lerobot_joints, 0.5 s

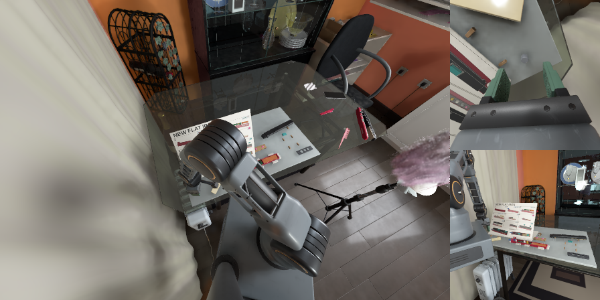R joints -66 47 113 0 21 -34, 222 370 76, 0 0 -100, -98 -18 0, 59. Torso joints 565. Base. Head 12 58. Camera 7 181 828, 52 11 -85, 21 -98 0
{"j1.pos": -66.4, "j2.pos": 46.8, "j3.pos": 112.7, "j4.pos": 0.1, "j5.pos": 20.6, "j6.pos": -34.4, "grip.pos": 63, "t1.pos": 565.0, "forward.pos": 0.0, "left.pos": 0.0, "turn_left.pos": 0.0, "pan.pos": 11.9, "tilt.pos": 58.0}

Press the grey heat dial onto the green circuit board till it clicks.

{"j1.pos": -66.7, "j2.pos": 48.9, "j3.pos": 111.5, "j4.pos": 0.9, "j5.pos": 19.6, "j6.pos": -34.7, "grip.pos": 63, "t1.pos": 565.0, "forward.pos": -0.2, "left.pos": 0.0, "turn_left.pos": 0.0, "pan.pos": 11.9, "tilt.pos": 58.0}
